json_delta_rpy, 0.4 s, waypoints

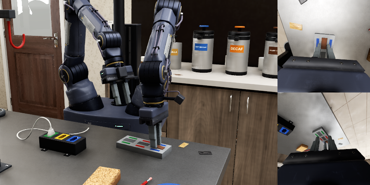R 396 147 133, 28 31 -91, -74 67 0, 30. L 503 287 35, 5 8 -100, 96 -28 3, 19. Camera 1423 460 434, -94 -23 -24, -24 97 1

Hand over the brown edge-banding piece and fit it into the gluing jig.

{"right": {"position": {"x": 0.7, "y": 0.5, "z": 0.2}, "rotation": {"roll": 0.2, "pitch": -0.7, "yaw": -0.6}}, "left": {"position": {"x": -0.5, "y": 0.5, "z": -1.5}, "rotation": {"roll": 0.1, "pitch": 0.2, "yaw": 0.0}, "grip": 0.15}}
